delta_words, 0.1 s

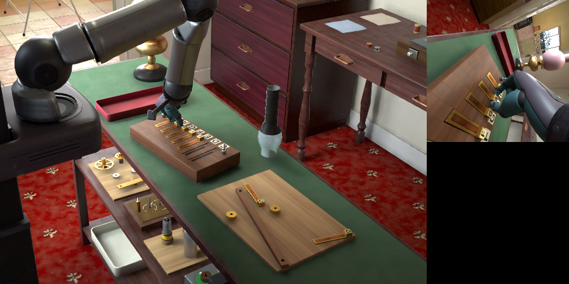R -95 882 1609, 35 88 31, -67 1 74, 6, tips 16 31 124, 16 60 125, 7 45 62, -10 43 56, -22 42 51. Base. Camera 940, 1 51 86, 100 -2 0

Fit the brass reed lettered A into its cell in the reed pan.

R right 1 up 13 near 1 tipaway 0 open 3t500499500i500503500m500499501r500500500l500500500 B500500500
